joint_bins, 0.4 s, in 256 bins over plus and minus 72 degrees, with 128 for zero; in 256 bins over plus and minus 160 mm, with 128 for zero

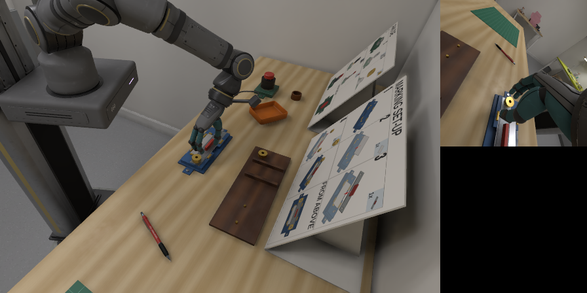R joints 40 60 48 88 115 -90 -14, 459 -134 73, 5 -4 -100, -72 -69 -1, 36, tips 13 15 104, 18 64 105, 4 63 105. Torso joints 581. Camera 512 -654 539, -3 74 -67, 100 8 4

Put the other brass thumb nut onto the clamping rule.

128 122 130 140 103 144 106 114 128 128 128 128 128 128 128 128 128 128
